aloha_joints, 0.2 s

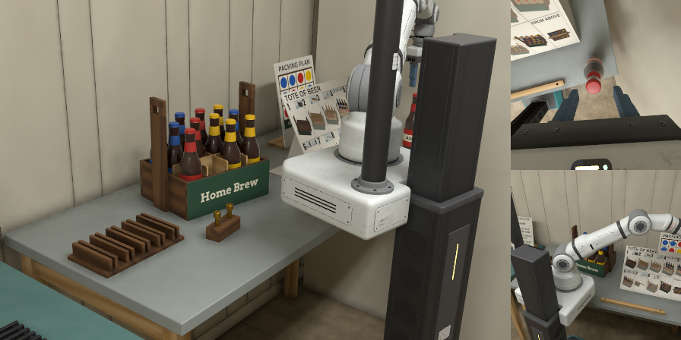R joints 63 56 54 0 70 -65, 381 -636 270, 0 0 -100, 3 -100 0, 56. Torso joints 602. Base. Camera -853 1153 733, 71 -61 -35, -65 -76 2
[1.102, 0.974, 0.951, -0.004, 1.216, -1.129, 0.51, 0.602, 0.000, 0.000, 0.000]

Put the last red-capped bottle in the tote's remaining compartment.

[1.103, 0.972, 0.982, -0.004, 1.186, -1.130, 0.51, 0.602, 0.000, 0.000, 0.000]
